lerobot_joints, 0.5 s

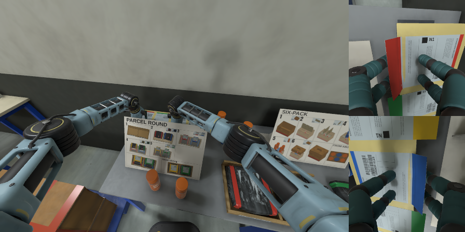R joints 69 0 -76 47 -128 77 57, 623 -19 977, 27 -5 -96, -95 16 -27, 35, tips 19 -24 131, 19 27 131, -19 27 131, -19 -27 132. L joints 79 26 -95 52 -98 61 19, 663 213 975, 27 -5 -96, 95 -16 28, 36, tips 19 25 131, 19 -27 131, -19 -26 131, -19 26 131. Torso joints 825. Base. Head 0 44. Camera 138 1 1529, 72 0 -70, 0 -100 0
{"right_j1.pos": 69.4, "right_j2.pos": -0.4, "right_j3.pos": -75.7, "right_j4.pos": 46.7, "right_j5.pos": -128.0, "right_j6.pos": 76.8, "right_j7.pos": 57.2, "right_grip.pos": 31, "right_thumb_x.pos": 18.7, "right_thumb_y.pos": -24.4, "right_thumb_z.pos": 131.3, "right_index_x.pos": 18.6, "right_index_y.pos": 26.6, "right_index_z.pos": 131.2, "right_middle_x.pos": -18.6, "right_middle_y.pos": 27.0, "right_middle_z.pos": 131.3, "right_ring_x.pos": -18.6, "right_ring_y.pos": -27.1, "right_ring_z.pos": 131.5, "left_j1.pos": 78.9, "left_j2.pos": 26.0, "left_j3.pos": -94.6, "left_j4.pos": 52.2, "left_j5.pos": -97.6, "left_j6.pos": 61.1, "left_j7.pos": 19.1, "left_grip.pos": 32, "left_thumb_x.pos": 18.6, "left_thumb_y.pos": 24.7, "left_thumb_z.pos": 131.1, "left_index_x.pos": 18.6, "left_index_y.pos": -27.0, "left_index_z.pos": 131.3, "left_middle_x.pos": -18.6, "left_middle_y.pos": -25.6, "left_middle_z.pos": 130.9, "left_ring_x.pos": -18.6, "left_ring_y.pos": 26.1, "left_ring_z.pos": 131.0, "t1.pos": 825.5, "forward.pos": 0.0, "left.pos": 0.0, "turn_left.pos": 0.0, "pan.pos": 0.0, "tilt.pos": 43.9}

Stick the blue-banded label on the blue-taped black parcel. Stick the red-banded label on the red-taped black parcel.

{"right_j1.pos": 69.2, "right_j2.pos": 0.9, "right_j3.pos": -75.8, "right_j4.pos": 49.8, "right_j5.pos": -128.1, "right_j6.pos": 77.9, "right_j7.pos": 58.6, "right_grip.pos": 13, "right_thumb_x.pos": 18.7, "right_thumb_y.pos": -12.8, "right_thumb_z.pos": 131.3, "right_index_x.pos": 18.6, "right_index_y.pos": 17.3, "right_index_z.pos": 131.2, "right_middle_x.pos": -18.6, "right_middle_y.pos": 15.8, "right_middle_z.pos": 131.3, "right_ring_x.pos": -18.6, "right_ring_y.pos": -15.9, "right_ring_z.pos": 131.5, "left_j1.pos": 79.3, "left_j2.pos": 27.6, "left_j3.pos": -94.9, "left_j4.pos": 55.3, "left_j5.pos": -98.1, "left_j6.pos": 61.3, "left_j7.pos": 20.6, "left_grip.pos": 14, "left_thumb_x.pos": 18.6, "left_thumb_y.pos": 15.1, "left_thumb_z.pos": 131.1, "left_index_x.pos": 18.6, "left_index_y.pos": -15.9, "left_index_z.pos": 131.3, "left_middle_x.pos": -18.6, "left_middle_y.pos": -17.3, "left_middle_z.pos": 130.9, "left_ring_x.pos": -18.6, "left_ring_y.pos": 16.8, "left_ring_z.pos": 130.9, "t1.pos": 825.5, "forward.pos": -0.1, "left.pos": -0.1, "turn_left.pos": 0.0, "pan.pos": 0.0, "tilt.pos": 43.9}
